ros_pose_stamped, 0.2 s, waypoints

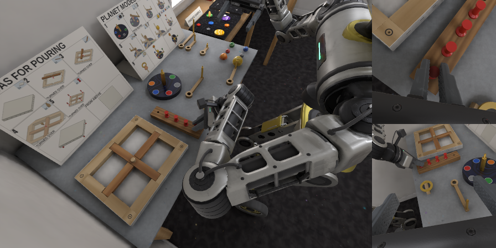R 362 -190 263, 26 85 -46, 95 -30 -1, 110. L 384 151 47, 58 17 -80, 29 -96 0, 15. Base. Camera 279 489 604, 22 -50 -84, -93 -36 -2
right_pose: {position: {x: 0.3624, y: -0.1905, z: 0.2626}, orientation: {x: -0.689, y: -0.504, z: -0.417, w: 0.311}}
right_gripper: {position: 0.1100}
left_pose: {position: {x: 0.3842, y: 0.1509, z: 0.0468}, orientation: {x: -0.938, y: -0.141, z: -0.313, w: 0.045}}
left_gripper: {position: 0.0146}
base: {forward: 0.0000, left: 0.0000, turn_left: 0.000}

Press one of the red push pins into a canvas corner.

left_pose: {position: {x: 0.3842, y: 0.1509, z: 0.0518}, orientation: {x: -0.938, y: -0.141, z: -0.313, w: 0.045}}
left_gripper: {position: 0.0000}
base: {forward: 0.0000, left: -0.0001, turn_left: 0.000}
